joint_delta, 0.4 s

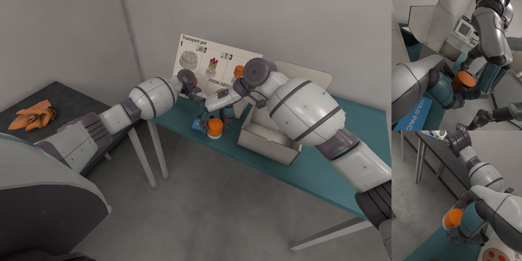R joints 70 12 -66 87 86 -78 -49, 578 200 131, -1 0 -100, -41 91 0, 49, tips 21 22 153, 34 91 155, 9 91 154. L joints 48 40 -39 73 118 -91 -21, 586 205 91, -75 -46 -48, -53 85 1, 36, tips 21 -19 153, 22 -96 155, 9 -54 93. Torso joints 549. Base. Head 29 50. Camera 122 37 673, 56 31 -77, 48 -88 0

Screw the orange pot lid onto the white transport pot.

R501499500499500500500485t502535491i498481495m500484495 L499501501500500501500487t501487498i502514498m500500498 B500500500
